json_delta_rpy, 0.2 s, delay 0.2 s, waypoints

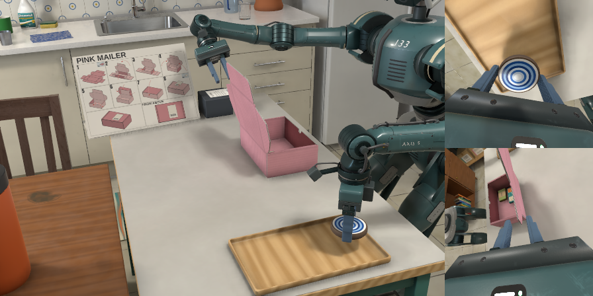R 600 -206 1021, -16 70 -69, 98 1 -21, 31. L 501 484 862, 0 -1 -100, -56 -83 0, 82. Base. Camera 1000 1309 1515, -22 -87 -43, -96 27 -4

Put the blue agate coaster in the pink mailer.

{"right": {"position": {"x": -0.3, "y": -0.5, "z": 0.3}}, "left": {"position": {"x": -1.2, "y": -95.6, "z": 21.7}, "rotation": {"roll": 0.0, "pitch": 0.0, "yaw": -5.4}, "grip": 0.71}, "base": {"forward": 0.0, "left": 0.3, "turn_left": 0.0}}
